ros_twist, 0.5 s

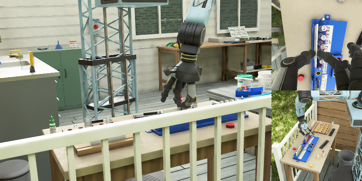R 606 -198 104, -15 -5 -99, -94 32 13, 3, tips 0 -16 176, 30 96 176, 0 11 177, -30 95 176. Camera 1372 -1140 432, -72 66 -21, 68 73 -5

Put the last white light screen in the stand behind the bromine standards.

twist: {linear: {x: -0.015, y: -0.053, z: 0.055}, angular: {x: 0.02, y: -0.01, z: 0.00}}
gripper: {position: 0.015}
thumb: {thumb_x: 0.000, thumb_y: -0.007, thumb_z: 0.000}
index: {index_x: 0.000, index_y: 0.056, index_z: -0.036}
middle: {middle_x: 0.000, middle_y: 0.013, middle_z: -0.001}
ring: {ring_x: 0.000, ring_y: 0.051, ring_z: -0.031}
